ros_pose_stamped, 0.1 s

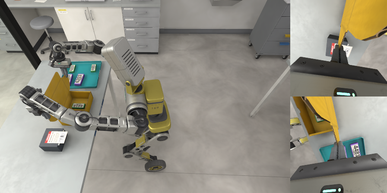R 502 -215 190, 4 19 -98, 98 -18 0, 2. L 561 110 187, 0 0 -100, -98 18 0, 2. Base. Camera 63 729 1049, -7 -62 -78, -99 13 -2
right_pose: {position: {x: 0.5017, y: -0.2148, z: 0.1899}, orientation: {x: -0.765, y: -0.637, z: -0.075, w: 0.062}}
right_gripper: {position: 0.0017}
left_pose: {position: {x: 0.5609, y: 0.1100, z: 0.1872}, orientation: {x: -0.642, y: 0.767, z: -0.001, w: 0.002}}
left_gripper: {position: 0.0020}
base: {forward: 0.0000, left: 0.0000, turn_left: 0.000}

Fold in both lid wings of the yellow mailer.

right_pose: {position: {x: 0.4995, y: -0.2139, z: 0.1889}, orientation: {x: -0.778, y: -0.620, z: -0.076, w: 0.061}}
right_gripper: {position: 0.0001}
left_pose: {position: {x: 0.5579, y: 0.1099, z: 0.1872}, orientation: {x: -0.658, y: 0.753, z: -0.001, w: 0.002}}
left_gripper: {position: 0.0000}
